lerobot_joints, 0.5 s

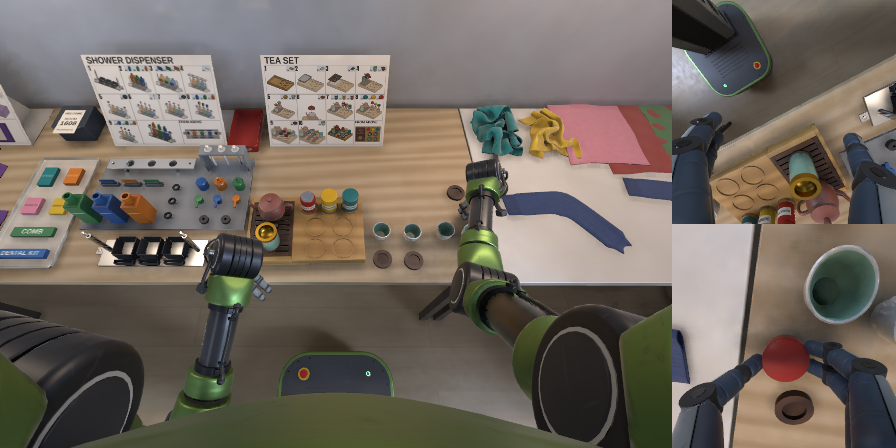R joints 18 23 63 -36 -64 -116, 599 -445 831, 0 0 -100, -31 95 0, 42, tips 0 -29 144, 12 30 146, -12 29 146. L joints -13 -22 136 -37 -95 -122, 341 231 967, 0 0 -100, 57 82 0, 126, tips 0 75 145, 12 -74 146, -12 -74 146. Torso joints 707. Base. Head 0 62. Camera 98 -1 1694, 47 0 -88, 0 -100 0
{"right_j1.pos": 17.5, "right_j2.pos": 23.0, "right_j3.pos": 62.7, "right_j4.pos": -35.5, "right_j5.pos": -64.5, "right_j6.pos": -116.1, "right_grip.pos": 33, "right_thumb_x.pos": 0.0, "right_thumb_y.pos": -29.2, "right_thumb_z.pos": 144.1, "right_index_x.pos": 11.5, "right_index_y.pos": 29.9, "right_index_z.pos": 146.1, "right_middle_x.pos": -11.5, "right_middle_y.pos": 29.5, "right_middle_z.pos": 146.2, "left_j1.pos": -12.6, "left_j2.pos": -21.9, "left_j3.pos": 135.6, "left_j4.pos": -37.0, "left_j5.pos": -94.9, "left_j6.pos": -121.7, "left_grip.pos": 100, "left_thumb_x.pos": 0.0, "left_thumb_y.pos": 75.4, "left_thumb_z.pos": 145.3, "left_index_x.pos": 11.5, "left_index_y.pos": -74.2, "left_index_z.pos": 146.4, "left_middle_x.pos": -11.5, "left_middle_y.pos": -74.2, "left_middle_z.pos": 146.4, "t1.pos": 707.4, "forward.pos": 0.0, "left.pos": 0.0, "turn_left.pos": 0.0, "pan.pos": -0.1, "tilt.pos": 62.0}

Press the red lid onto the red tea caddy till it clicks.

{"right_j1.pos": 13.1, "right_j2.pos": 19.0, "right_j3.pos": 88.1, "right_j4.pos": -29.1, "right_j5.pos": -78.8, "right_j6.pos": -134.2, "right_grip.pos": 21, "right_thumb_x.pos": 0.0, "right_thumb_y.pos": -7.1, "right_thumb_z.pos": 137.1, "right_index_x.pos": 11.5, "right_index_y.pos": 10.9, "right_index_z.pos": 141.1, "right_middle_x.pos": -11.5, "right_middle_y.pos": 10.5, "right_middle_z.pos": 141.2, "left_j1.pos": -12.5, "left_j2.pos": -21.9, "left_j3.pos": 135.5, "left_j4.pos": -36.9, "left_j5.pos": -94.9, "left_j6.pos": -121.7, "left_grip.pos": 100, "left_thumb_x.pos": 0.0, "left_thumb_y.pos": 76.1, "left_thumb_z.pos": 145.1, "left_index_x.pos": 11.5, "left_index_y.pos": -74.2, "left_index_z.pos": 146.5, "left_middle_x.pos": -11.5, "left_middle_y.pos": -74.2, "left_middle_z.pos": 146.5, "t1.pos": 707.4, "forward.pos": -0.1, "left.pos": -0.1, "turn_left.pos": 0.0, "pan.pos": -0.1, "tilt.pos": 61.9}
